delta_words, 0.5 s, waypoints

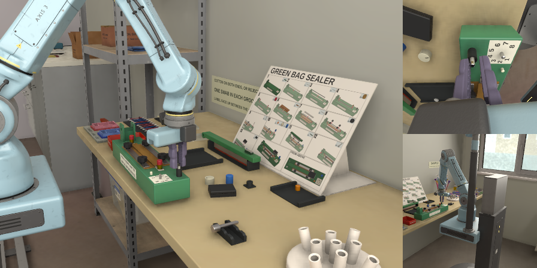R -49 325 889, 0 100 0, -78 0 -63, 13. Base. Camera 417, 0 28 96, 100 0 0

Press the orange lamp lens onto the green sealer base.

R right 35 up 22 away 7 ccw 4 open 6 B500500500
